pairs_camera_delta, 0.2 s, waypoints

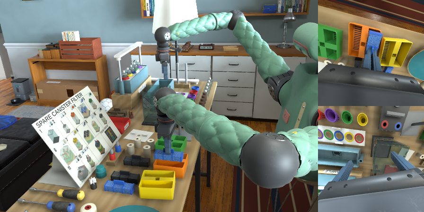R 32 -174 1606, 6 92 39, 7 39 -92, 110. L 36 168 1141, 6 92 39, -27 39 -88, 4. Base. Camera 717, -5 -92 -39

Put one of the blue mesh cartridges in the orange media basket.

R: position x=+0 y=+0 z=+0 rotation rx=+0.1 ry=+0.0 rz=+0.1 | L: position x=+1 y=+9 z=+4 rotation rx=+0.1 ry=+0.0 rz=+0.1 grip=-4
